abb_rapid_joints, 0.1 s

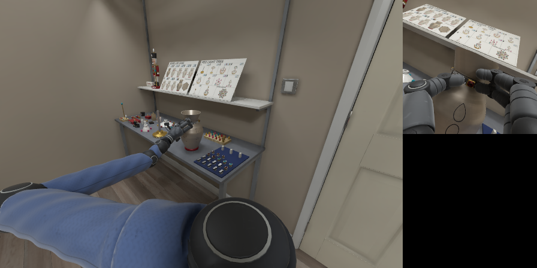R joints 82 -4 102 110 -26 -2 -10, 475 -984 969, -17 -95 28, -89 27 37, 21, tips 0 -23 159, 15 21 160, -15 21 160. Torso joints 432. Base. Head -72 22. Camera 84 -94 1285, 28 -88 -38, -95 -31 0
MoveAbsJ [82.0,-3.7,102.2,109.5,-26.3,-1.9,-9.8], vmax, fine, tool0;
g_MoveTo 21.0;
Set_thumb [0.0,-22.6,158.6];
Set_index [15.2,20.6,160.1];
Set_middle [-15.2,21.3,159.7];
Set_torso [431.9];
Set_base [0.0,0.0,0.0];
Set_head [-72.2,22.3];

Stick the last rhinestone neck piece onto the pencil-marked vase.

MoveAbsJ [81.8,-4.0,102.4,109.7,-26.4,-1.6,-9.6], vmax, fine, tool0;
g_MoveTo 21.6;
Set_thumb [0.0,-22.4,158.7];
Set_index [15.2,20.8,160.3];
Set_middle [-15.2,21.5,160.3];
Set_head [-72.1,22.4];
